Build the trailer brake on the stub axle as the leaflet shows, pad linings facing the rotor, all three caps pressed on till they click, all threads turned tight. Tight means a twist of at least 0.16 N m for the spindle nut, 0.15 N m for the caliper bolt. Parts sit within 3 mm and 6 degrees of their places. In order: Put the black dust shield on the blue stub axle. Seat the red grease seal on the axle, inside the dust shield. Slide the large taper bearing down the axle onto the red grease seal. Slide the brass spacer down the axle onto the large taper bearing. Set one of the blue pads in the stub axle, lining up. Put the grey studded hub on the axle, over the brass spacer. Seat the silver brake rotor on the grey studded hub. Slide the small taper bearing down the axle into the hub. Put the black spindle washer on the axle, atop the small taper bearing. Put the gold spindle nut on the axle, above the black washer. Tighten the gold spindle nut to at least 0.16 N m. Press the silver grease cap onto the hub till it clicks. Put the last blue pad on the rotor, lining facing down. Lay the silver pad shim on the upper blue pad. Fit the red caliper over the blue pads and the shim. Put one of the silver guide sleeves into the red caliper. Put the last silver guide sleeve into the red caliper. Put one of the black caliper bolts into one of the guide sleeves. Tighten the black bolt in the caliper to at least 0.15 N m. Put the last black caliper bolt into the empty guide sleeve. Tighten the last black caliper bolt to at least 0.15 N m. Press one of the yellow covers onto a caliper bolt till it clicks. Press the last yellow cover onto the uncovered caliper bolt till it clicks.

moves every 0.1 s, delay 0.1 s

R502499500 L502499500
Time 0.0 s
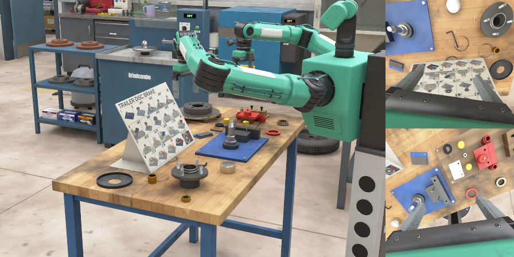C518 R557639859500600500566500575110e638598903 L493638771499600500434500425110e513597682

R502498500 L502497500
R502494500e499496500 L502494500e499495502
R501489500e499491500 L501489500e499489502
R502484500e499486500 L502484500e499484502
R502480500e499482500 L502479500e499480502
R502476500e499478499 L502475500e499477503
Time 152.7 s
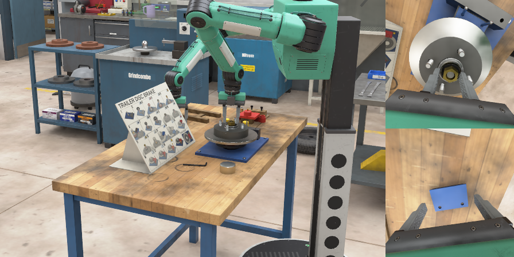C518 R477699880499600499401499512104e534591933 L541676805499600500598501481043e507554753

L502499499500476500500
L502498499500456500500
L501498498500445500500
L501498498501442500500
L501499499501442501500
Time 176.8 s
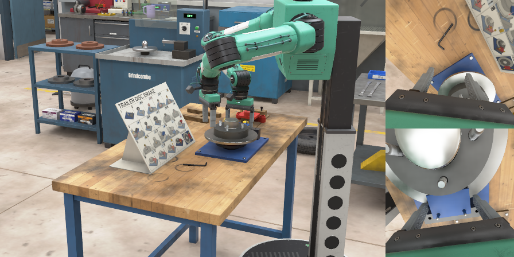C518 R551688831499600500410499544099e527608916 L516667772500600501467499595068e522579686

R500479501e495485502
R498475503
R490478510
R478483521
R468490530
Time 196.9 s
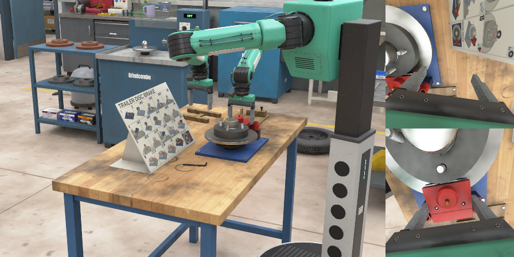C518 R554685835500600502410499543090e590600914 L509667834501600502424499566098e489584748

hold
R502500500
hold
R501498500
R501490500
R502480501
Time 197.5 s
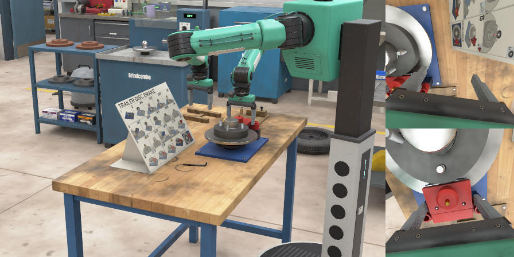C518 R554685835500600502410499543102e590600914 L509667834501600502424499566098e489584748

R502475505500502500500
R503475512500506500500
R504482529500513500500e516487525
R506490545500519500460e526489534
R507498555500523500460
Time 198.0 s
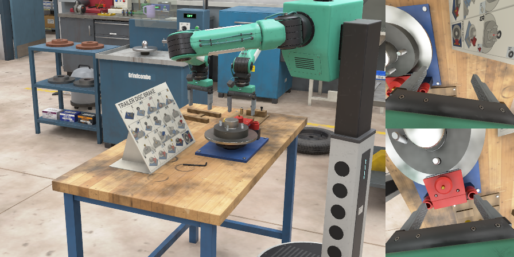C518 R554674841500600502414499552102e593594920 L509667834501600502425499566098e489584748

R508501556500523500460 L503499502500500500460
R508503556500524500460 L509501509500501500460
R507504556500524500475 L516503518500502500460
R507504556500523500500e538497526 L525506530500504500468
R507504557500524500500e539497524 L532509539500505500500
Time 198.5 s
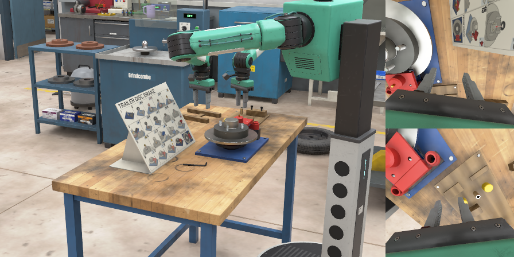C518 R558675870500600501443499582036e613593938 L512667838501600502425500567050e489585752

R507504557500524500500e537498520 L536510544500506500500
R507505557500523500500e535498517 L537509545500506501500
R507504556500523500500e533499514 L538509544500505501500
R507505555500524500500e531499512 L538510543500505500500
R507506555501524500500 L537510543500506500500
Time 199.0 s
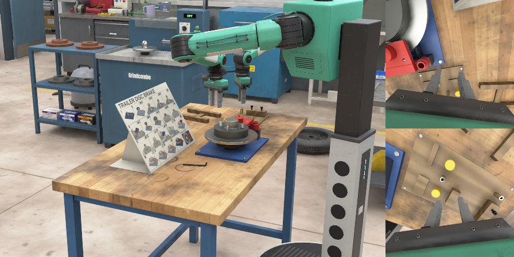C518 R562677900501600500483500599036e633591949 L530673860501600501432500574036e492591780

R506506556501524500500 L536511544500506500500
R506508555500523500500 L536513543501506500500
R505510553500523500500 L535516542501505500500e527515548
R505515546501521500500 L530520535501505500500e526514541
R504519535501518500500 L522521526501504500500
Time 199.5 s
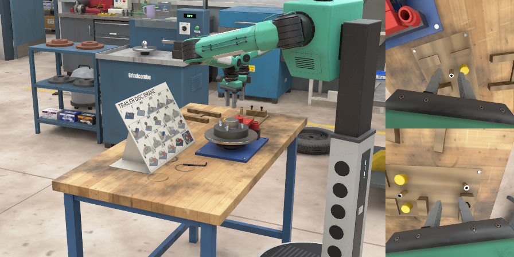C518 R565682930501600500527500596036e647592953 L549680883501600501440500580036e503599806

R502520518501511500500 L512521513501503500500
R500517505e495507497 L504519503
R499509498 L500511498
R500503498500500500500
hold
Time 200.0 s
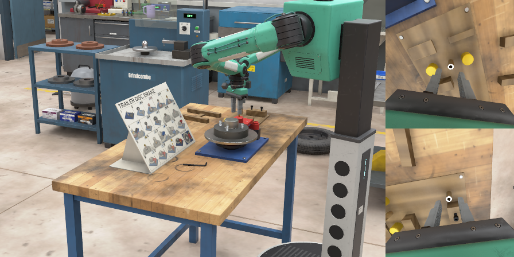C518 R566691940501600500543499590036e648595952 L555690891501600501444500583036e511605814

hold
hold
hold
R500498497 L499498498
L498498497
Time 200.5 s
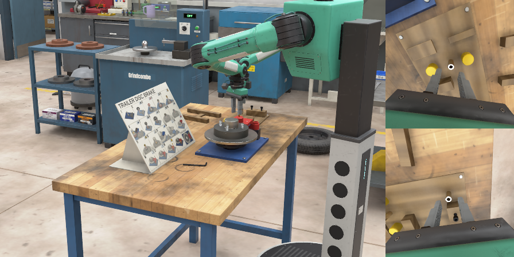C518 R567691940502600500543499590036e649595952 L555690891501600501444500583036e511605814

hold
hold
R500499499
hold
R500499498 L499503498
L497511498500500501500
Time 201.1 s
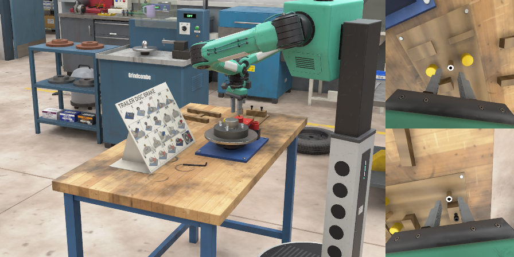C518 R566691940502600500543499590036e648595952 L554690890501600501444499583036e510605814

L496516497
L498516498
L499512498
hold
hold
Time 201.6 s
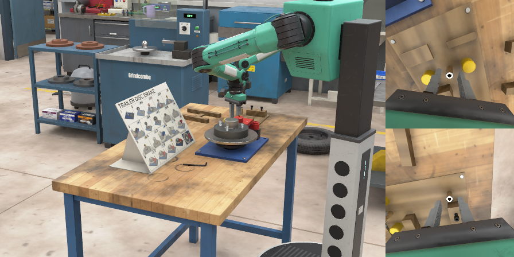C518 R566691939502600500543499590036e648595952 L553697890500600501444499583036e512608814

L500499499500500500464
hold
hold
hold
hold
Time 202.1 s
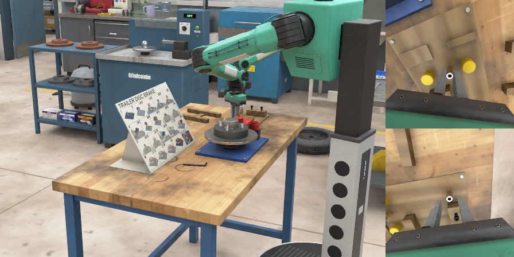C518 R566691939502600500543499590036e648595952 L553697890500600501444499583015e512609814

hold
L500489497500502500500
L500479495500505500500
L497470485501513500500
L495467473501522500500e478474480
L492466462501527499500e475471473
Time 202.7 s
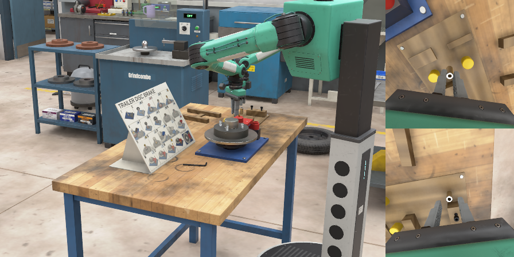C518 R567691940501600500543500590036e648595952 L552688886500600502456498590015e508604811

L492469456500529499500e475473467
L491471453500530499500e477474464
L491472453500530499500
L491474452500530499500
L491477451500530499500
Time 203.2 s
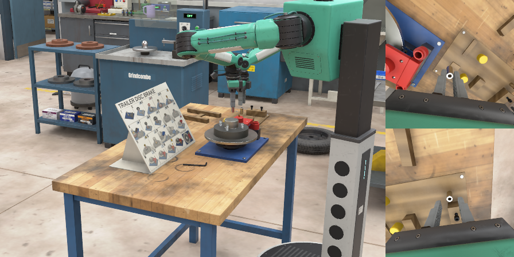C518 R566691939502600500543499590036e648595952 L547673864502600502507497600015e495590794

L491486455500527499500
L493495463500522500500
L496507478500513500500
L499513492500505500500e500502498
L501510499e501504503
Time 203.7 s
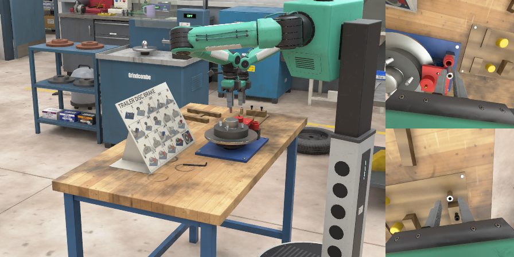C518 R566691939502600500543499590036e648595952 L544670846504600502543497590015e490583776

L501503501e501501504
Le500500501
L500499498500500500500
hold
L500500499
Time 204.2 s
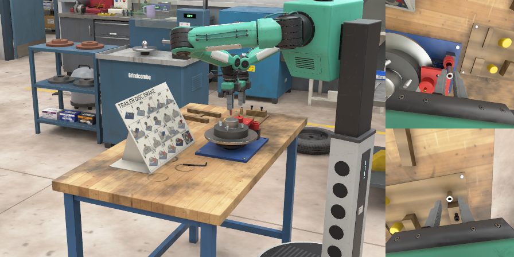C518 R566691939502600500543499590036e648595952 L544672846504600501543497590015e490584777

L500505499500500501500
L499510498501500502500
L499512497
L500510498
L501506498
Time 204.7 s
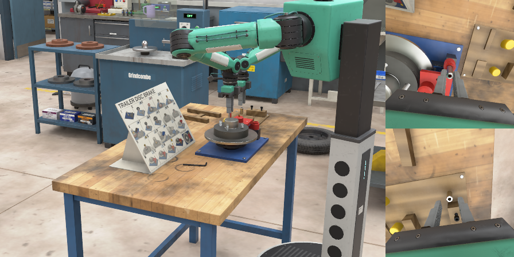C518 R566691939502600500543499590036e648596952 L543676846502600502543497590015e490586777

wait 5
L501499499
hold
hold
L501505499
L502512499
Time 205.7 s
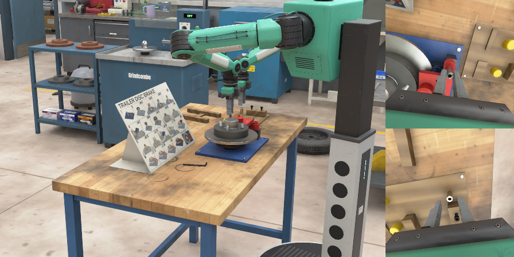C518 R566691939502600500543499590036e648595952 L543677846502600502543497590015e490587777

L502513499
L501510499
L501506499
hold
hold
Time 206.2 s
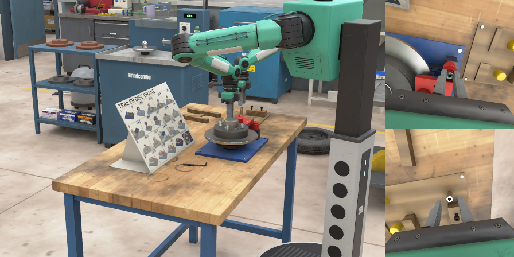C518 R566691939502600500543499590036e648595952 L544683846502600502543497590015e491590778

hold
L501499499500500500510
L501499499500500500509
hold
hold
R501503499500500501500 L501495499
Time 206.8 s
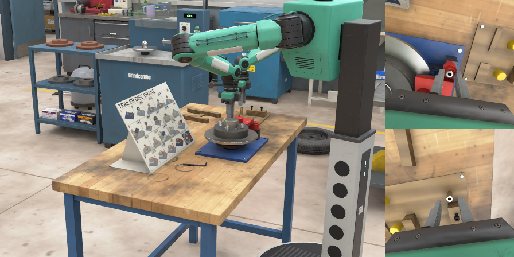C518 R566691939502600500543499590036e648595952 L544683846502600502543497590024e491590778

R501510499501501502500 L500487499
R501514499501501502500 L496480494
R500513499 L489477485
R500509498500500501464 L481479474499500500500
R500504498 L474484466
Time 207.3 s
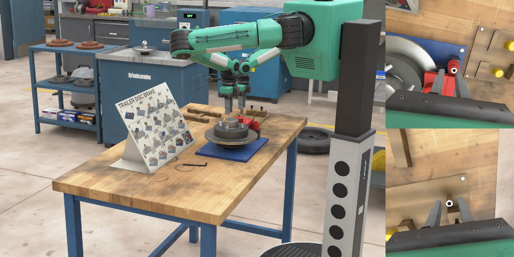C518 R566697939499600501543500590036e648598951 L541675842502600502543497590024e490586773

L470488461e497482451
L469490460500500501500
L469492459
L470493460499500501500
L470493461
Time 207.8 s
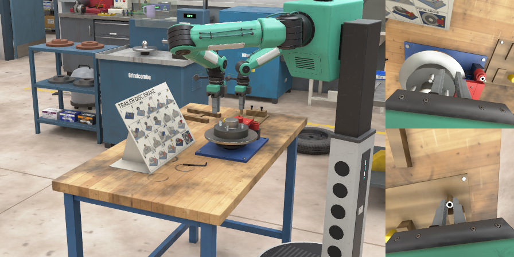C518 R566697939499600501544500590015e648599951 L525669823501600502543498590024e489578747

L472494462
L477495468
L483496476e509495476
L489497486e505495486
L496499494
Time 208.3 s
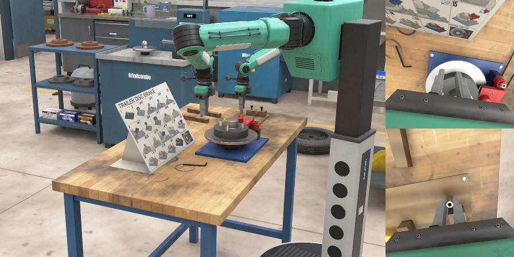C518 R566697939499600501544500590015e648599951 L512667807501600501543499590024e494574724

L500499499
hold
hold
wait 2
R502499501 L502499501
hold
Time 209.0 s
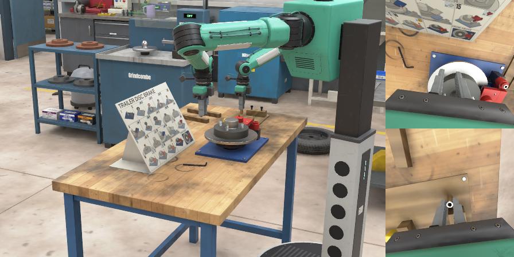C518 R566697939499600501543500590015e648599951 L511667806501600501543499590024e495574723

hold
hold
R501489497
R500479492
R496474479e493487502
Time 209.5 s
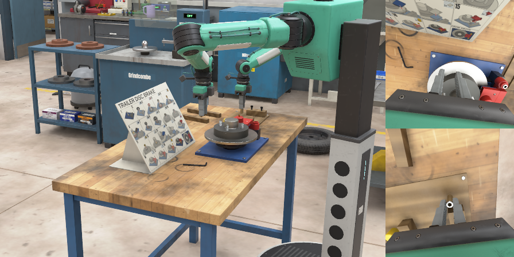C518 R566695939499600501544500590015e649599951 L511667807501600501543499590024e495574723

R493475464e485491499
R490478454e482495497
R490481449e477500494
R490484447e473501492
R491486448e472501491
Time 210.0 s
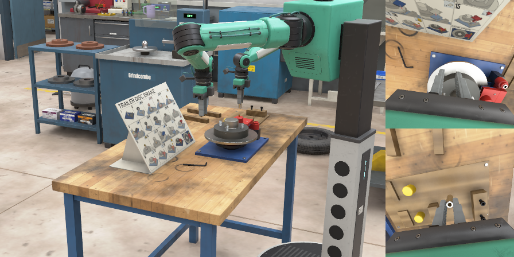C518 R561684918499600501544500590015e643594951 L511667806501600501543499590024e495574723

R493487448
R495487447
R498487447 L501499500
R501487447
R505487447e472501486
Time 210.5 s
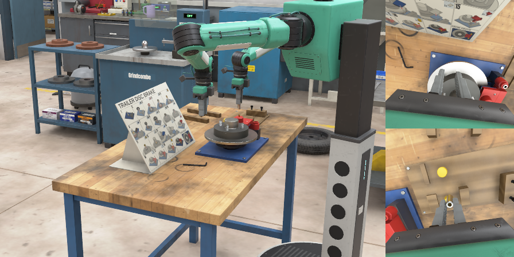C518 R557677891499600501544500590015e629596946 L511667806501600501543499590024e495574723

R508487447
R511486448
R514486448
R516487449
R518488450
